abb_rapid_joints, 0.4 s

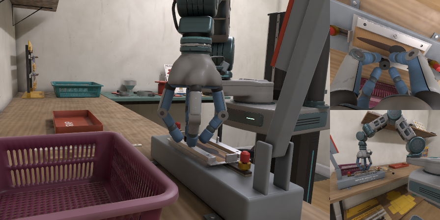R joints 10 -51 29 97 0 55 -14, 533 244 100, 0 0 -100, 56 83 0, 31, tips 0 -25 157, 25 0 157, 0 25 158, -25 0 157. Torso joints 533. Camera 871 664 230, -54 -83 -15, -84 54 3
MoveAbsJ [10.0,-51.3,28.6,96.6,0.1,54.7,-14.4], vmax, fine, tool0;
g_MoveTo 31.3;
Set_thumb [0.0,-24.9,157.3];
Set_index [25.3,0.0,157.1];
Set_middle [0.0,25.4,157.6];
Set_ring [-24.9,0.0,157.1];
Set_torso [532.8];

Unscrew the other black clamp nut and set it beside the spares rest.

MoveAbsJ [7.9,-48.7,27.8,98.0,0.3,54.2,34.4], vmax, fine, tool0;
g_MoveTo 31.1;
Set_thumb [0.0,-24.3,157.3];
Set_index [25.1,0.0,157.0];
Set_middle [0.0,24.8,157.6];
Set_ring [-24.4,0.0,157.1];
